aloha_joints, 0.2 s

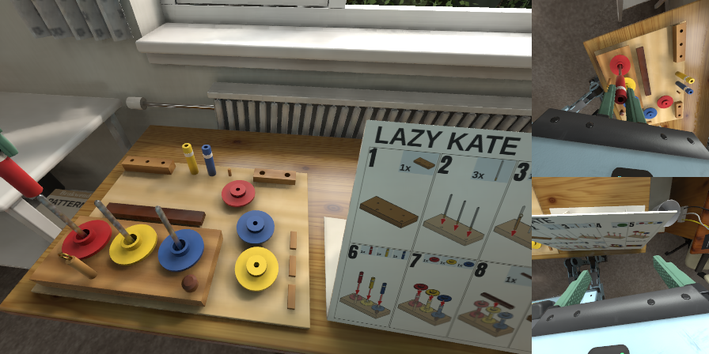R joints 49 115 28 110 -49 115 -147, 320 -418 342, 0 0 -100, 0 -100 0, 110. L joints 159 58 -92 109 115 -107 105, 451 298 246, 0 0 -100, 77 -63 1, 19. Torso joints 248. Base. Head -3 46. Camera 241 -4 409, 69 -3 -72, -5 -100 0
[2.769, 1.017, -1.613, 1.910, 2.006, -1.869, 1.838, 0.17, 0.860, 2.010, 0.487, 1.922, -0.848, 2.012, -2.559, 1.00, 0.248, 0.000, 0.000, 0.000, -0.049, 0.807]

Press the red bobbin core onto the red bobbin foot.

[2.755, 1.022, -1.620, 1.925, 1.988, -1.858, 1.849, 0.07, 0.860, 2.010, 0.487, 1.922, -0.848, 2.012, -2.559, 1.00, 0.248, 0.000, 0.000, 0.000, -0.049, 0.807]
